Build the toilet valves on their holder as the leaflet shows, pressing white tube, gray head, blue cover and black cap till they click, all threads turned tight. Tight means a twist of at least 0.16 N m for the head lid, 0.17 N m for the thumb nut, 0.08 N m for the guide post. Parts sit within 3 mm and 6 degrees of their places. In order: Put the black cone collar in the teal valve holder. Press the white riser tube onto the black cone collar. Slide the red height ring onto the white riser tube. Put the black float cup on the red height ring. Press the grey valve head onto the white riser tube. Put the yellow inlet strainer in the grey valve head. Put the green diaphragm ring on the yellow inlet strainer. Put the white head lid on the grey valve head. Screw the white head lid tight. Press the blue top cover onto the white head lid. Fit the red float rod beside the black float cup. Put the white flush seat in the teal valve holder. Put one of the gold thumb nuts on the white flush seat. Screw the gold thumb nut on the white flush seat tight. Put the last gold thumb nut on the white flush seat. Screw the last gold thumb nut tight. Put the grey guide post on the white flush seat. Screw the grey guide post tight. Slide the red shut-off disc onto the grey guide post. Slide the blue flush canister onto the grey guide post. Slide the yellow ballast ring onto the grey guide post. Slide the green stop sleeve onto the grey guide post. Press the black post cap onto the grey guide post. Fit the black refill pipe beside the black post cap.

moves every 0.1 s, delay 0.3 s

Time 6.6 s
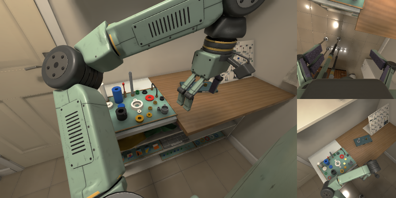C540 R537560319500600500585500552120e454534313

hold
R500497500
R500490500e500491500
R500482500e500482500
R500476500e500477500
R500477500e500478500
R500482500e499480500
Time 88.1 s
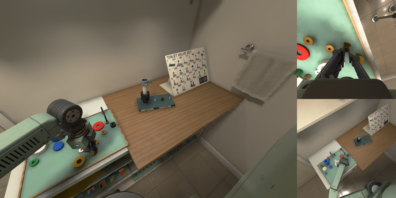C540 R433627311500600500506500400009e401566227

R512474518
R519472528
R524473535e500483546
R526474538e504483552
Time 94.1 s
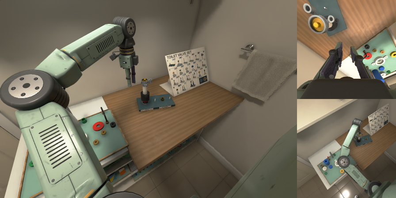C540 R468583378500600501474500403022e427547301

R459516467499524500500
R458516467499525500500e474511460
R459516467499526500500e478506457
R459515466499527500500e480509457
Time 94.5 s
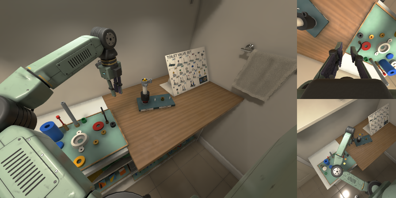C540 R451590364500600500444500417022e413553286

R458516466499528500500e483507455
R457516466499528500500e486506454
R458516466499527500500e489507456
R460515467500526500500e493503456
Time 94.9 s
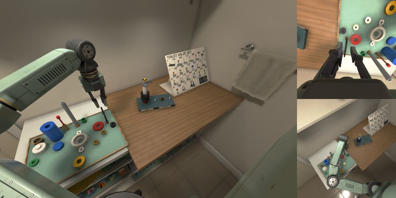C540 R434597350500600500417500445022e404557267

R458516467500527500500e495504457
R459515467500527500500
R459516467499525500500e498509463
R459516467499524501500e502501463
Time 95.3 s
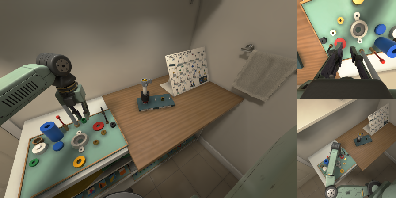C540 R416603336500600500402500480022e401559248

R458515467500523501500
R459515467500522500500
R459516467499521500500
R459516467499519500500
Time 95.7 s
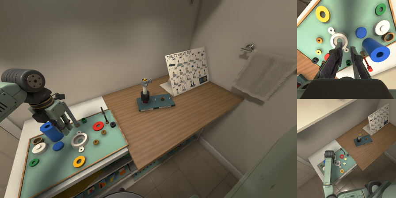C540 R399610322500600500401500515022e401562233

R460517468500517500500
R462518469500515500500
R469519475500511501500
R479517484500507501500
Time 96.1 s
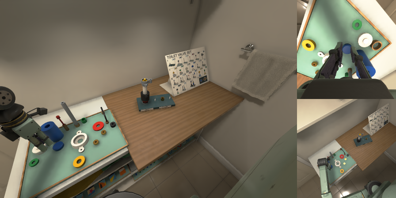C540 R382616308501600500409501542022e402569221

R489513491
R496506496
hold
hold
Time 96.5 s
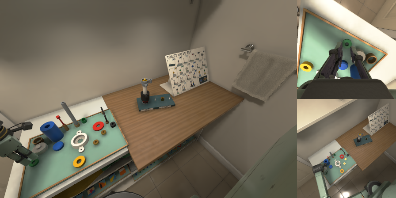C540 R372623301500600500415500552022e403573216

R500503500500501500527
R500507500
R500510500500500500500
R501510500
